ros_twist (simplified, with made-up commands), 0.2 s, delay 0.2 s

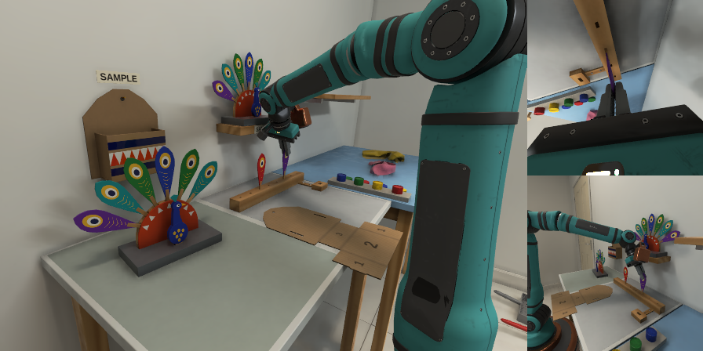R 605 -400 942, 8 -53 -85, 100 0 10, 5. Camera 98 458 1150, 55 -78 -29, -81 -59 4

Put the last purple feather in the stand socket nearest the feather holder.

twist: {linear: {x: -0.006, y: -0.002, z: 0.054}, angular: {x: 0.00, y: 0.00, z: 0.00}}
gripper: {position: 0.000}
